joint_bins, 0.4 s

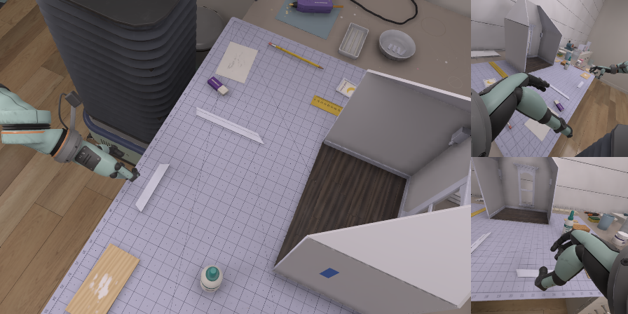R joints -32 44 36 118 99 -55 29, 320 -466 112, 29 53 -80, 92 -40 8, 24, tips 13 14 91, 13 64 91, 5 36 62. L joints 29 55 -30 133 99 -54 62, 337 48 202, -46 -72 -51, -86 51 5, 81, tips 13 10 103, 18 -89 104, 3 -89 105. Torso joints 228. Camera 595 -707 834, -11 44 -89, 90 42 10

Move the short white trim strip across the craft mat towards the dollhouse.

163 146 94 85 157 103 69 68 128 126 128 128 128 128 128 129 129 128 128 128 128 128 128 128 255 128 128 128 128 128 128 128 128 128 128
